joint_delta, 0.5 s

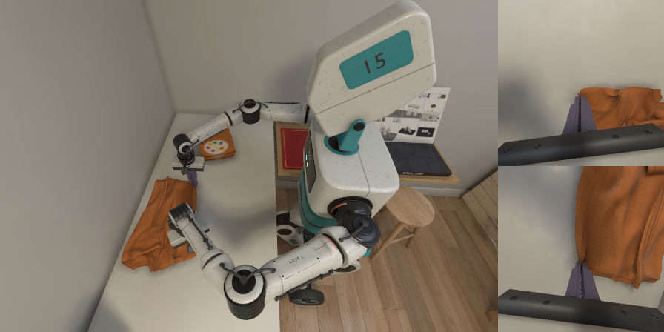R joints 88 8 -102 46 -83 80 -55, 605 -103 795, 0 0 -100, 100 4 0, 3. L joints 93 34 -106 82 94 -75 -8, 529 196 795, 0 0 -100, 82 57 0, 3. Torso joints 296. Base. Camera 309 506 1675, 4 -64 -77, -100 -8 1

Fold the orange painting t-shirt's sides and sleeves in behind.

R519517502537498503519497 L528508506514511478496498 T490 B500500500
